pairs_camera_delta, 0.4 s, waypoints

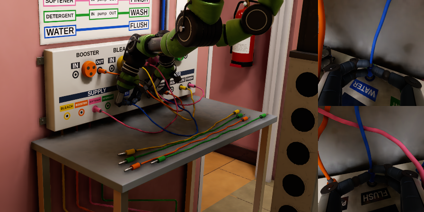R -16 -33 1703, -35 88 31, -62 3 -79, 4, tips 0 -9 126, 12 11 131, -12 13 132. L -108 -6 1600, 1 72 70, -66 52 -53, 4, tips 0 9 126, 12 -10 130, -12 -13 132. Base. Camera 530, 4 -96 -29

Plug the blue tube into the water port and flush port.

R: position x=-24 y=-13 z=+16 rotation rx=+0.1 ry=-0.1 rz=+0.4 grip=-4 thumb thumb_x=+0 thumb_y=+19 thumb_z=-14 index index_x=+0 index_y=-19 index_z=-13 middle middle_x=+0 middle_y=-21 middle_z=-14 | L: position x=-24 y=-15 z=+20 rotation rx=+0.7 ry=-0.3 rz=+0.4 grip=-4 thumb thumb_x=+0 thumb_y=-19 thumb_z=-14 index index_x=+0 index_y=+17 index_z=-12 middle middle_x=+0 middle_y=+21 middle_z=-15 | base forward=+0 left=+0 turn_left=+0.0
